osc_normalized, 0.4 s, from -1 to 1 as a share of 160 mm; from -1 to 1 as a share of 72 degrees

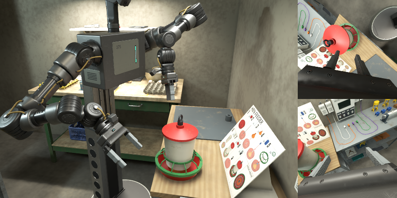R 460 -395 248, 78 12 -62, 16 -99 0, 110. L 410 -10 333, 26 -22 -94, -70 63 -34, 48. Base. Camera 882 -897 713, -52 77 -36, 83 56 -1

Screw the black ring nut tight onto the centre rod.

done
